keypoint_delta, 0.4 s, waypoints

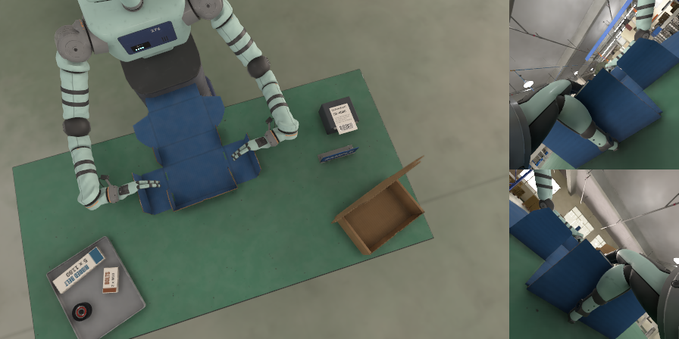R -393 1214 238, 65 75 13, 73 -66 15, 81, tips 12 -14 102, 18 89 104, 3 89 106. L -43 1215 368, -58 74 -33, 64 67 37, 81, tips 12 11 102, 18 -89 104, 3 -90 105. Base. Camera 1259, 0 97 25, 100 0 0

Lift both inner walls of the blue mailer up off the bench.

R512478504495500499489517498t502521505i500500501m500500500 L484477492508500505510517507t502495501i500500499m500501501 B500500500
